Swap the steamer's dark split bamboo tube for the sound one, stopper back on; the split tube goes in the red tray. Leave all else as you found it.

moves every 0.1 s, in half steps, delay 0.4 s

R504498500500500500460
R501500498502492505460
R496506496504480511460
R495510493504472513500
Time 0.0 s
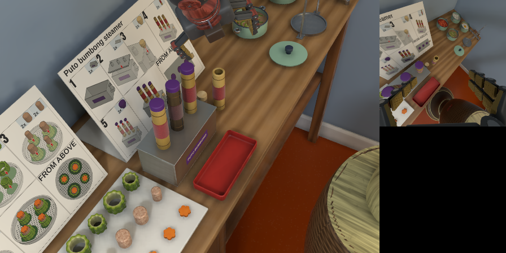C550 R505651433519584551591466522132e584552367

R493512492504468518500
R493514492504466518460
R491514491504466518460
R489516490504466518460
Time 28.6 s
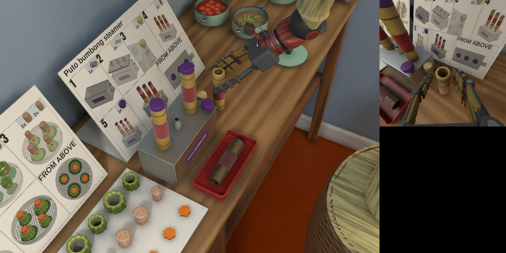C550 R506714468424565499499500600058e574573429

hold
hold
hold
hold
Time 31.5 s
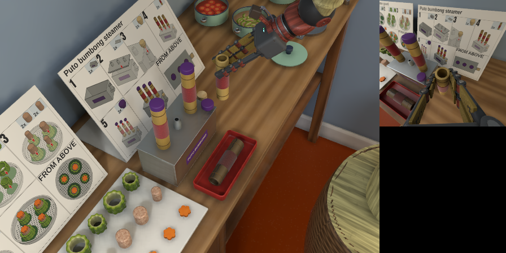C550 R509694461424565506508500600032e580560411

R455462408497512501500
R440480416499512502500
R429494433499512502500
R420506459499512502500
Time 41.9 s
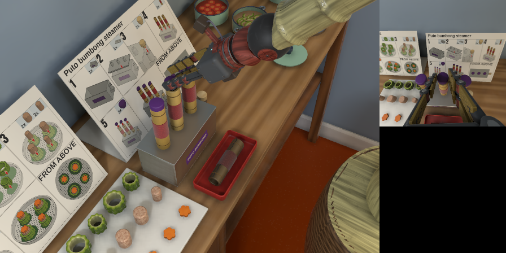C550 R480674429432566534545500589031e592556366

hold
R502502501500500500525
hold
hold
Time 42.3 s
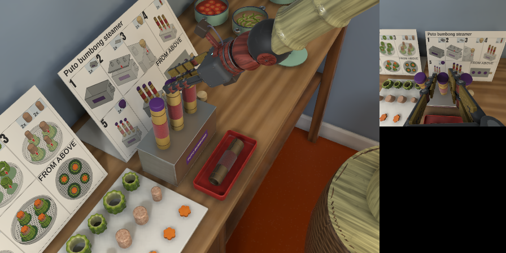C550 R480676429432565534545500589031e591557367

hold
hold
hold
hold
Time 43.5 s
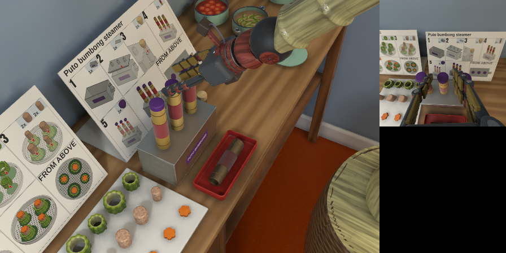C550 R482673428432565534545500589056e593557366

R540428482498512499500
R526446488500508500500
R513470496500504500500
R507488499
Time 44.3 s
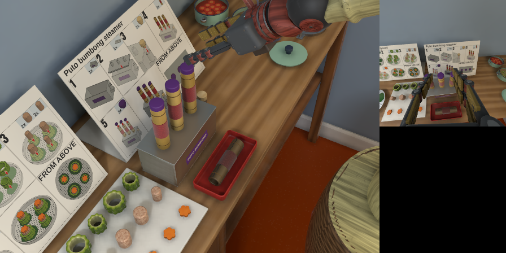C550 R496646422437565543557500582056e625561349

hold
hold
hold
hold
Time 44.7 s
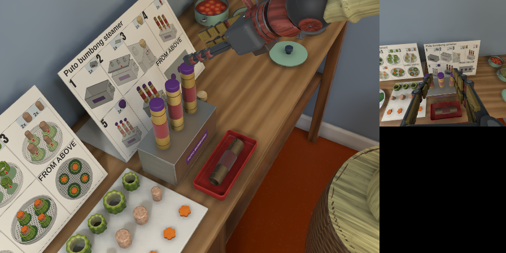C550 R496647422437565543556500583056e625561349

hold
hold
hold
hold
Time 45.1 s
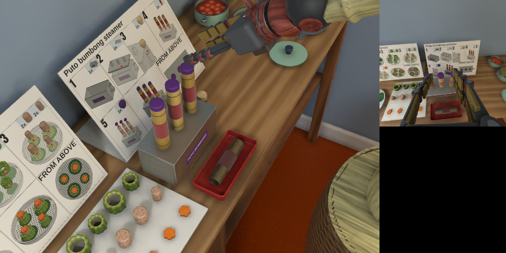C550 R496647422437565543556500583056e625561349

hold
hold
hold
hold
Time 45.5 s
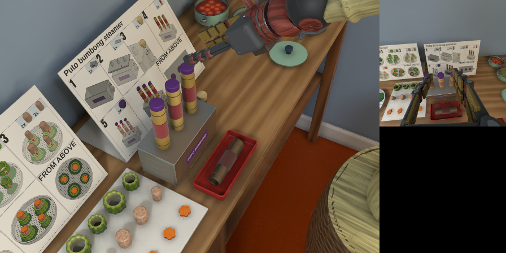C550 R496647422437565543556500583056e625561349

done
